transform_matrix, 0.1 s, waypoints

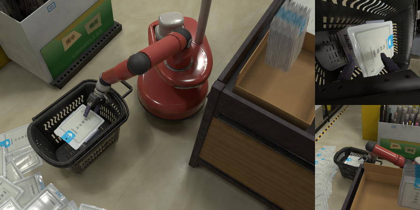R 259 -537 316, 48 -54 -69, 46 -52 72, 75. Camera 1154 -358 1817, -51 11 -86, 19 98 2
matrix: 0.748 0.458 0.480 0.259 0.664 -0.522 -0.536 -0.537 0.005 0.719 -0.695 0.316; gripper: 0.075

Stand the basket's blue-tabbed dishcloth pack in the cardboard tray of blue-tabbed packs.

matrix: 0.748 0.444 0.493 0.267 0.664 -0.502 -0.555 -0.544 0.001 0.742 -0.670 0.302
